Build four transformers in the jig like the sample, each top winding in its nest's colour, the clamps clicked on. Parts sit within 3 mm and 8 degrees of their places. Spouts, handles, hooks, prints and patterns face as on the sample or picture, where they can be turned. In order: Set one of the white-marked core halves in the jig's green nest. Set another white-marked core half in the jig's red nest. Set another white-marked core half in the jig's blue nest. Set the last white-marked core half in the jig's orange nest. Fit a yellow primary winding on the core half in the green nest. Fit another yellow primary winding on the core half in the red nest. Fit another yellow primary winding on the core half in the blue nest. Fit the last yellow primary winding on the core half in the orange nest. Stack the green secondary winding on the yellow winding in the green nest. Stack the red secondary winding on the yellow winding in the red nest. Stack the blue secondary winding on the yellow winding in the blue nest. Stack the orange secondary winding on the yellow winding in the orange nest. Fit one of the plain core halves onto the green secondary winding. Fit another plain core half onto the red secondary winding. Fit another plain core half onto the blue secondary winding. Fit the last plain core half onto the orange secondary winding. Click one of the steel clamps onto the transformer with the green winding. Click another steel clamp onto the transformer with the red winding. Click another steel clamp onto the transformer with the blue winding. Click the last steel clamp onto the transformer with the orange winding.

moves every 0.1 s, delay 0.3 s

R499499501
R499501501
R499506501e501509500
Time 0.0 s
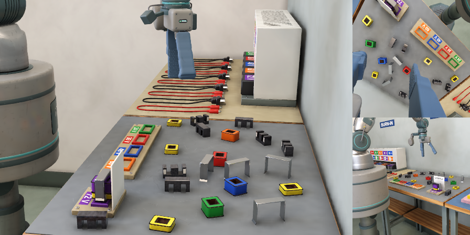C517 R501564532499600501474499597090e433438557

R498514501e501517500
R498522501e501523500
R499526500e504525499
R499526500e504525499
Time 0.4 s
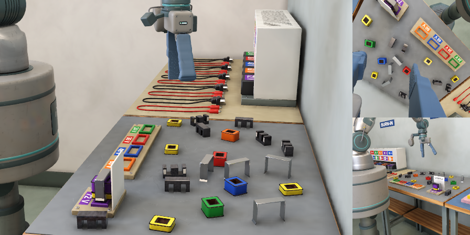C517 R501566532499600501474499597090e433439557

R499523501e502524499
R498521501e501523500
R498520501e501523500
R499520500e501523500
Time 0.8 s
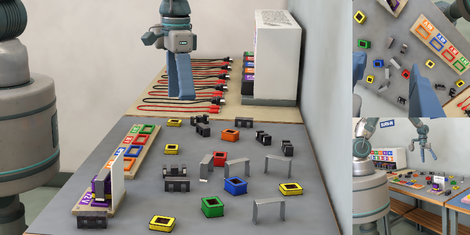C517 R501578531499600501474499597090e434451557

R499520501e501523500
R499520501e501523500
R499519501e500522500
R499514501e498521501
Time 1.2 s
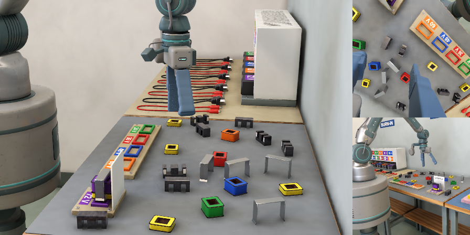C517 R501587532499600501474499597090e434460557

R499507501e498513501
hold
R499498500
hold
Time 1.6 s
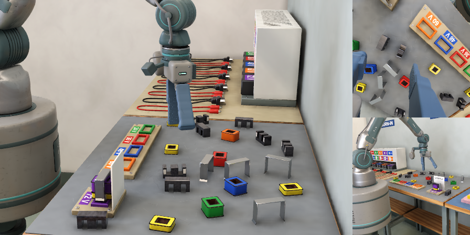C517 R501593532499600501474499597090e433467557

hold
hold
R504500505
R511500511500500500478
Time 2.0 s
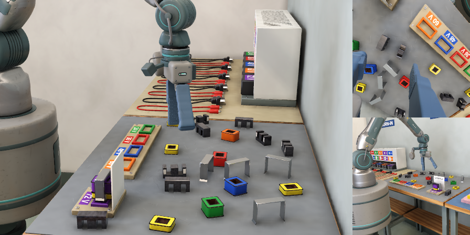C517 R501593532499600501474499597090e433467557

R522501522
R531502530
R539504537500499499500
R543504540
R544505541
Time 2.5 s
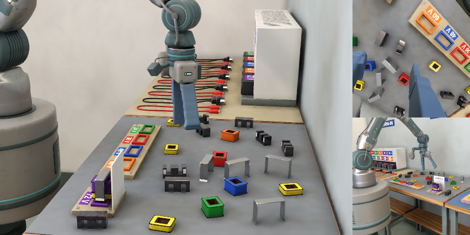C517 R507594537499600500474499597086e438470560

R544505541
R544506541500499499500
R544507541
R544509541
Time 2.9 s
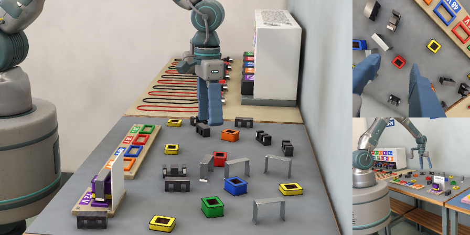C517 R524596553499600500473500596068e449477566

R543510541
R543513540
R541516538501499499500
R535519532
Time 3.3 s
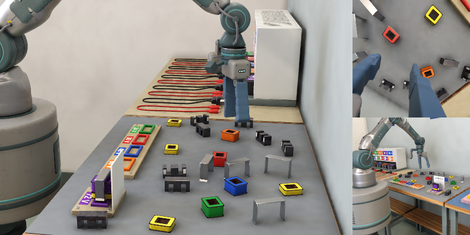C517 R540599567499600500472500596068e458485572

R526520524500499498500
R515517514
R506513507
R501506502
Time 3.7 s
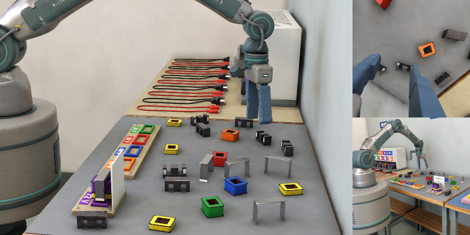C517 R556606582499600500472500596068e470501579

hold
hold
hold
hold
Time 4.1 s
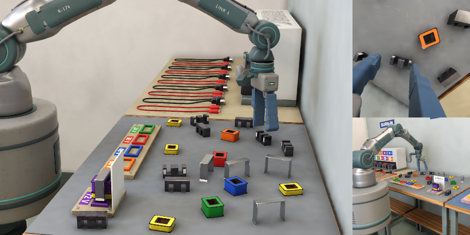C517 R560612586500600500471500596068e473507581

hold
hold
R498497500
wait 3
R498508500
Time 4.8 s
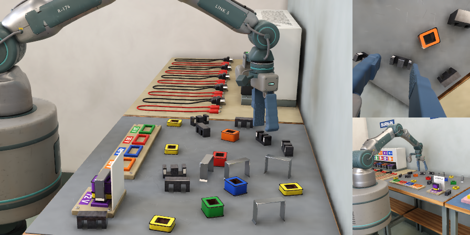C517 R560611586500600500471500596068e473507581

R498516500
R497519500
R499514501500500500490
R499508500
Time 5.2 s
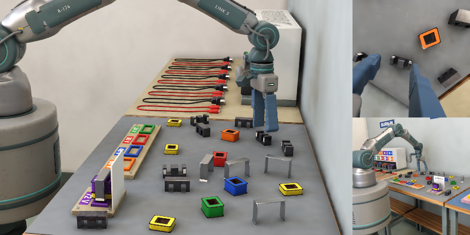C517 R560613586500600500471500596068e473507581

R500503499
R499498498
hold
hold
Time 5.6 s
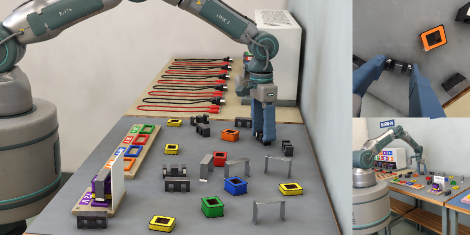C517 R560619586500600500471500596058e475511581

R499499501500500500472
hold
hold
hold
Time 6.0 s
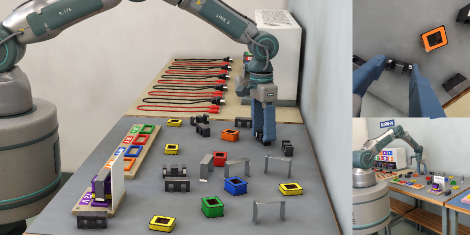C517 R560619586500600500471500596057e475511581

R499497500
R499490500
R497481501
R485470503500503500500
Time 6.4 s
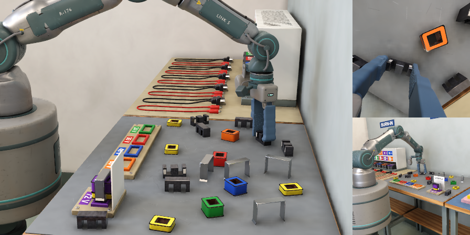C517 R560619586500600500471500596054e475511581

R471466507500505500500
R457470510500507500500
R448482512500508500500
R444492513500508500500
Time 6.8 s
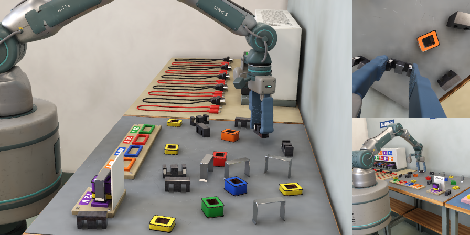C517 R557612586500600500474500596054e472506581

R443496513500508501500
R443498513500508501500
R443499513500508501500
R443499513500508501500
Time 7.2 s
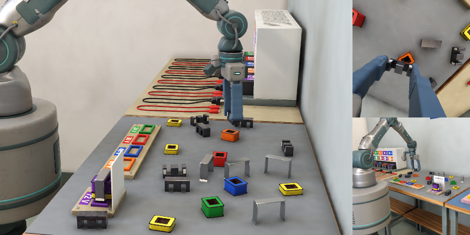C517 R534605591501600500485500599054e456484583

R443498512500509501500
R443499513500509501500
R444499512500508500500
R444502512501508500500
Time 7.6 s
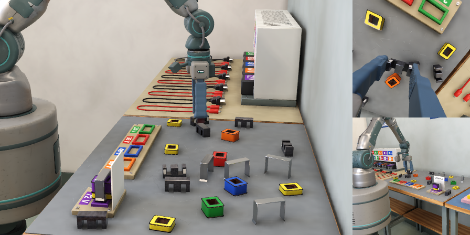C517 R511605596500600500497500600054e444473585

R447504512501508501500
R455510510500507501500
R467514508500505501500
R480514504
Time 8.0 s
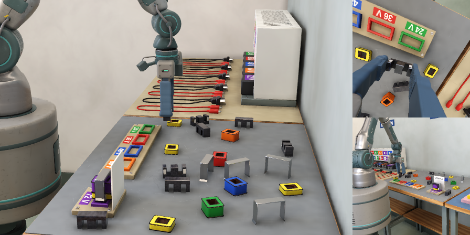C517 R492606600501600500507500600054e435467587

R491511501
R497505500
hold
R499498500
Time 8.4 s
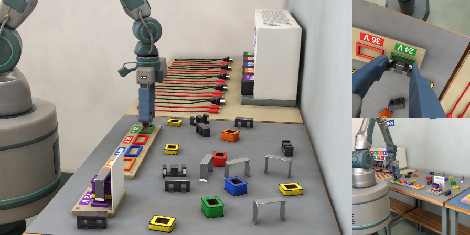C517 R480612602500600500513500599054e432466589

hold
hold
hold
hold
R499501500500501500500
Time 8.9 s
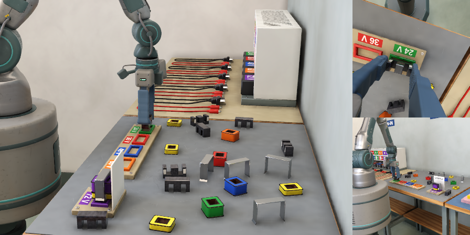C517 R480612602500600500513500599054e432466589

R500504500
R500507500
R500507500
R499505499
R499503500
hold
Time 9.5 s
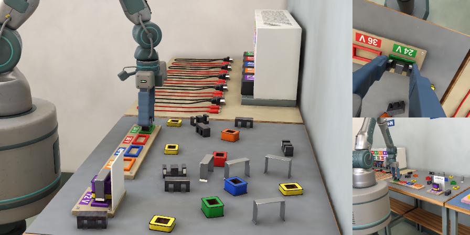C517 R480615602500600500514500599054e435467590

R499500500
hold
hold
R499500500500500500510
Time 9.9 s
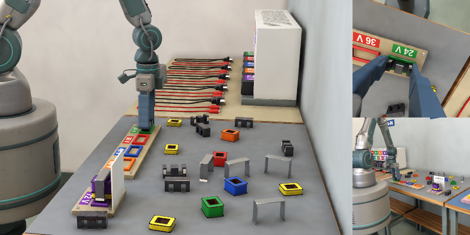C517 R480616602500600499514501599054e435468590

hold
hold
hold
R499498500
R499496501
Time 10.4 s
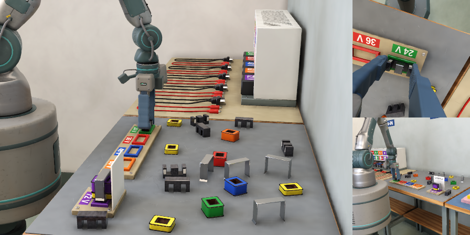C517 R480616603500600499514501599064e436468591

R499491501
R499485501
R506481503501504499497
R518482508501511500500
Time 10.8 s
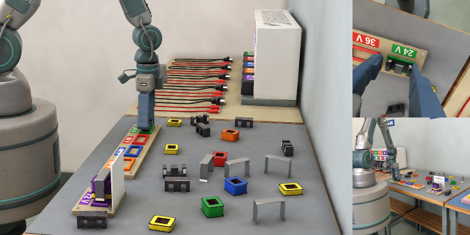C517 R480615603500600499514501599064e434467590

R529487512500516500500
R533493515500519500500
R533496515500520500500
R533497515500520500500
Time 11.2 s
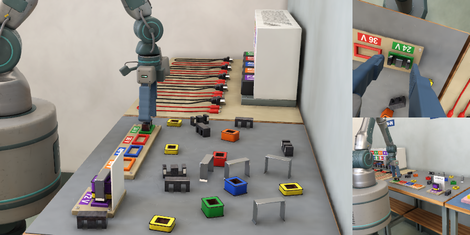C517 R483609604500600500520500598061e432466590

R534498515500519500500
R533498515501519499500
R533499514501519499500
R533499514500520499500
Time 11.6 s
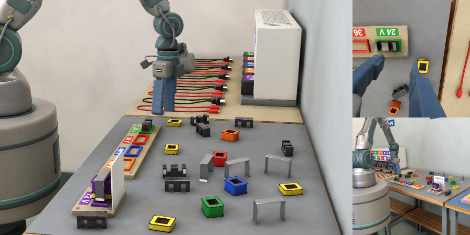C517 R498608611499600499549501587061e440471594

R533500515500520499500
R533501515500519499500
R530503513501517499500
R525505510501514499500
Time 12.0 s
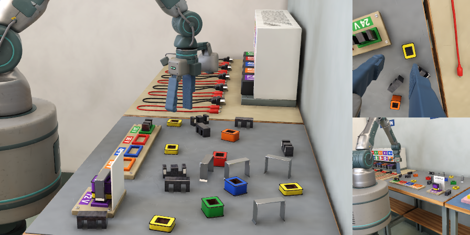C517 R512608617499600499571501571061e447478597

R517506507501511499500
R510507505500507499500
R504505503
R501503501
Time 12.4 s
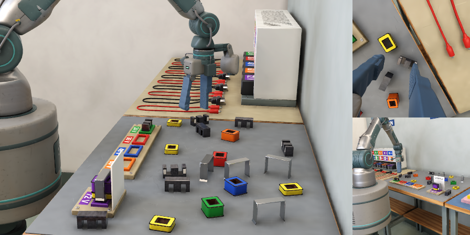C517 R523610622500600500585500553061e454485599

hold
hold
hold
hold
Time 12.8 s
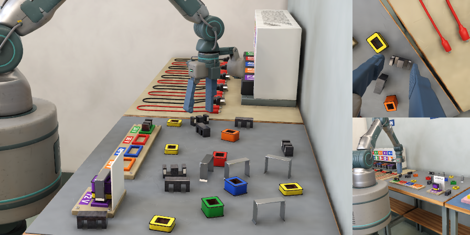C517 R525612624500600500587500549061e455486600

R499507499
R500515499
R500518499
R499514500500500500497
R498507499
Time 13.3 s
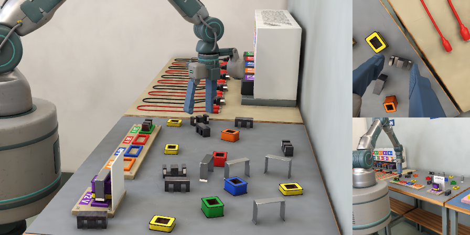C517 R525615623500600500587500549061e456488600

R497502499
hold
R498499499
hold
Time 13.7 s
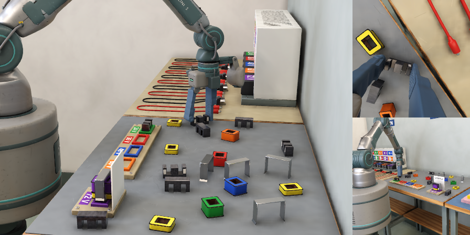C517 R525619623500600500587500549058e458490601

R499499500500500500472
hold
hold
hold
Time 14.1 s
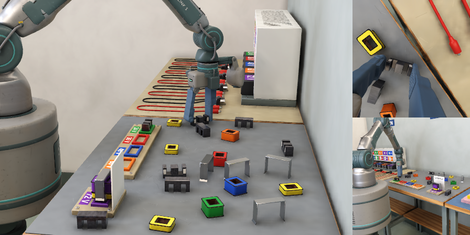C517 R525619623500600500587500549055e458490601

R499494499
R499486499
R494475495500496500500
R485467487500490500500
R475468478500484500500
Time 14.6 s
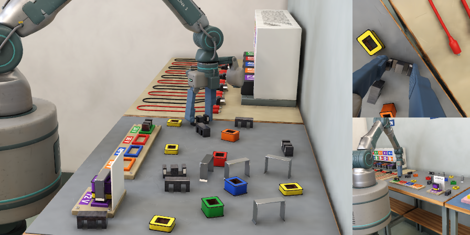C517 R525618623500600500587500549054e457489601

R466477471500481501500
R462488467500480501500
R460494465499480501500
R460497464499481501500
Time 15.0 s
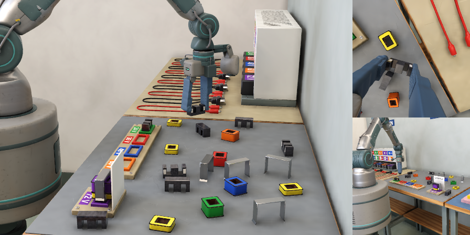C517 R518607617501600500578499562054e448478595

R460498465499480501500
R460499465499480501500
R459499465499480500500
R460500466499481500500
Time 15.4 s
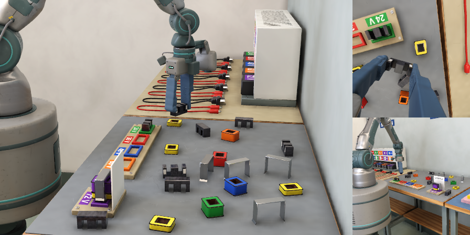C517 R505605605500600500561500579054e440471590

R461503466499481501500
R465507470499482501500
R471512476499485501500
R480514484499489500500
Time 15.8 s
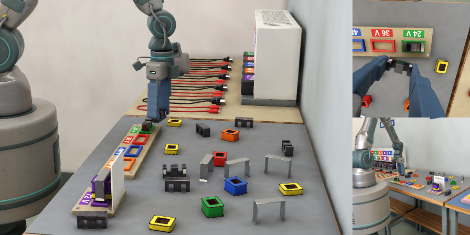C517 R490605591501600500537499593054e431465583

R489513491499494500500
R496508497
R498503500500499500500
R499500500
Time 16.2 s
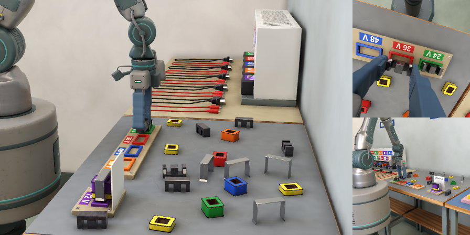C517 R478611580500600500515500599054e430464578

R499499500500500500500
hold
hold
hold
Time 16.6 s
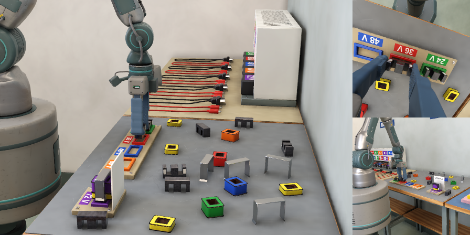C517 R477612580500600500513500599054e431464578

R499498500
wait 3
R500501500
R500504501
R500507501
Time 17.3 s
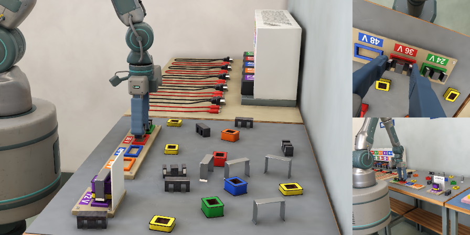C517 R477612580500600500514500599054e431464578

R499507501
R498505500
R499503500
hold
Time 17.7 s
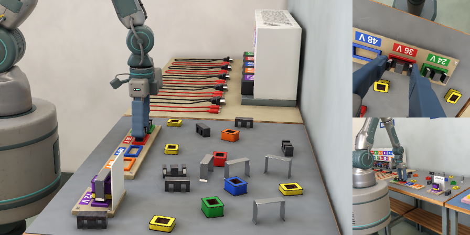C517 R477615580500600500514500599054e434466578

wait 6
R500500500500500500510
hold
hold
hold
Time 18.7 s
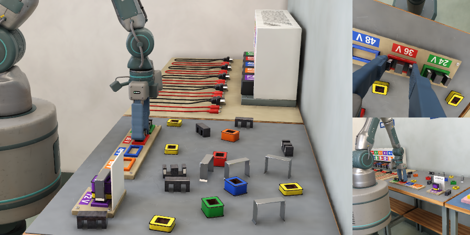C517 R477616580500600500514500599054e435466578

R498498501
R498496502
R499491502
R500484501
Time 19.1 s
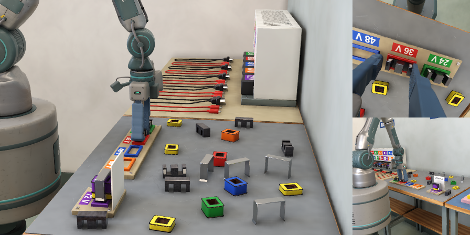C517 R478616580500600500514500599064e435466578

R509478498500500500504
R526475495500499500500
R543478493
R553486492500498500500
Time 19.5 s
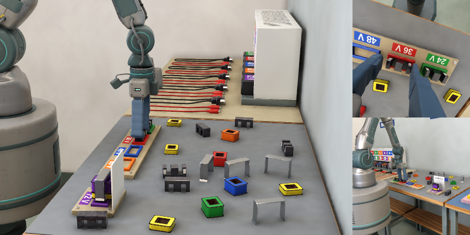C517 R478612581500600500514500599064e431464578

R556494491500498500500
R557498491500498500500
R557498491500498499500
R556498491500498499500
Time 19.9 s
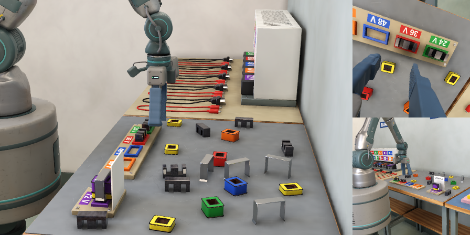C517 R492605579500600500512500599068e434466577

R556498491500498499500
R557499491499498499500
R558499491499498499500
R557499492500498499500
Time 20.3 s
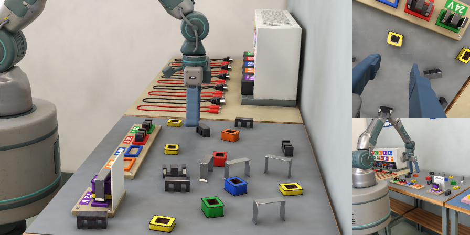C517 R519605575499600500509500600068e450477575

R557499492500498499500
R556498492500498499500
R556499491500498499500
R556501491500498499500
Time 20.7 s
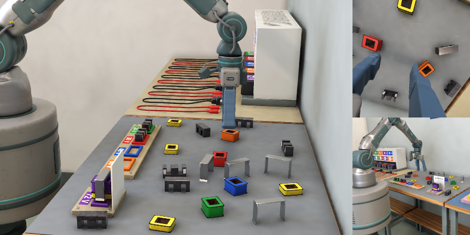C517 R542605571499600500506500600068e463491573

R551506492
R542512494499499498500
R527514496500499498500
R514512499
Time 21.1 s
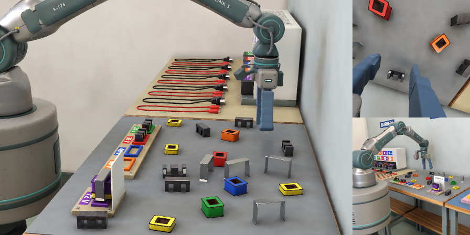C517 R565606568499600500503500600068e476514572

R504507500
R500503501
hold
hold
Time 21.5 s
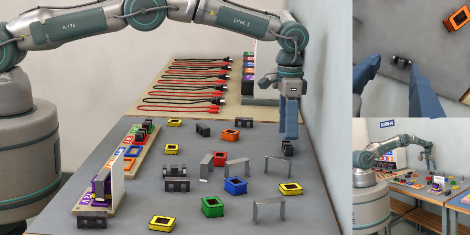C517 R575611567499600501502499600068e481528571

hold
hold
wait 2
R497498501
R497497501
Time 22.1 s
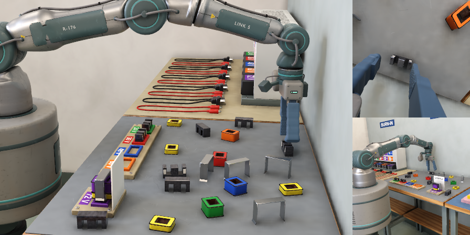C517 R575612567500600500502500600068e481529571

R497497501
hold
hold
hold
R497507502
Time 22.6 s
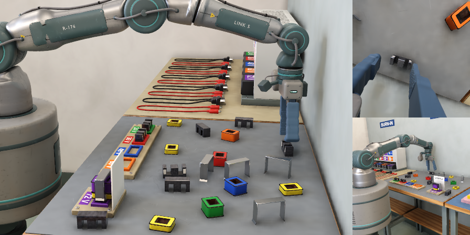C517 R575612567500600500502500600068e481529571

R497515502
R497519502
R498514501499500500490
R498508500
R498502499
